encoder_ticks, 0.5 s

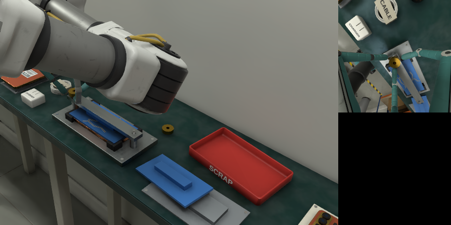R joints 57 11 -85 104 58 -96 147, 444 112 36, 0 0 -100, 54 -84 0, 40, tips 0 -26 167, 23 13 168, -23 13 167. Torso joints 444. Base. Camera -36 -615 623, 62 53 -58, 68 -73 6
2701,2169,1086,3226,2710,955,3716,40,0,-26,167,23,13,168,-23,13,167,444,0,0,2048

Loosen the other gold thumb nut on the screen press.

2703,2171,1084,3228,2711,958,3700,9,0,-2,156,-4,-2,153,3,-2,154,444,0,0,2048
